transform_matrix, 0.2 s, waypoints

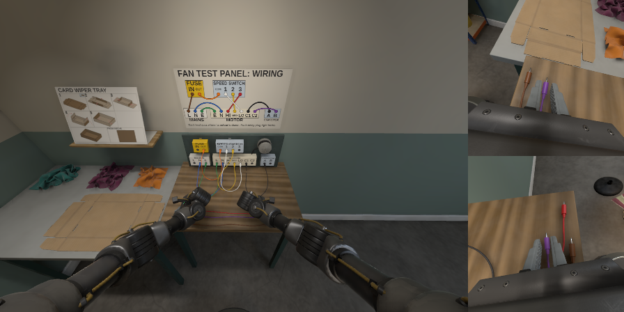R 570 -203 887, 13 -70 -71, -98 -17 0, 19. L 565 300 887, 0 71 -71, 100 -1 0, 18. Base. Head 0 40. Camera 135 0 1643, 77 0 -64, 0 -100 0
right matrix: 0.121 -0.985 0.127 0.570 -0.697 -0.175 -0.695 -0.203 0.706 -0.005 -0.708 0.887; gripper: 0.019
left matrix: 0.006 1.000 0.004 0.565 0.709 -0.007 0.705 0.300 0.705 -0.001 -0.709 0.887; gripper: 0.018
base: 0.000 0.000 0.000
head: 0.000 0.699

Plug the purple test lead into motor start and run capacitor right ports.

right matrix: 0.121 -0.985 0.126 0.572 -0.697 -0.175 -0.695 -0.205 0.706 -0.004 -0.708 0.875
left matrix: 0.012 1.000 0.010 0.566 0.709 -0.015 0.705 0.301 0.705 -0.001 -0.709 0.874
